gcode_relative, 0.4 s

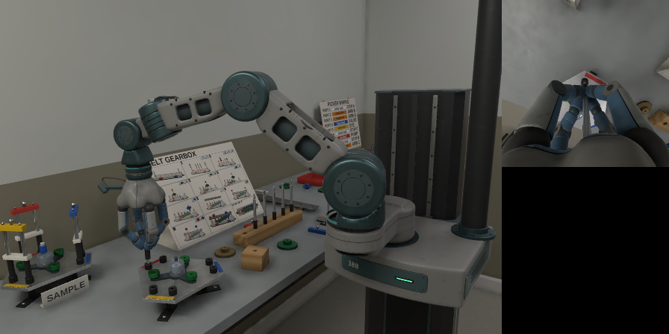R 410 -436 126, 0 1 -100, -97 26 0, 6, tips 0 -12 156, 12 0 157, 0 13 157, -13 0 157. Base. Camera 901 335 492, -74 -64 -22, -65 76 -4

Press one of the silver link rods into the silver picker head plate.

G91 G1 X1.1 Y-0.1 Z-9.9 A0.0 B0.0 C0.0 S0.0
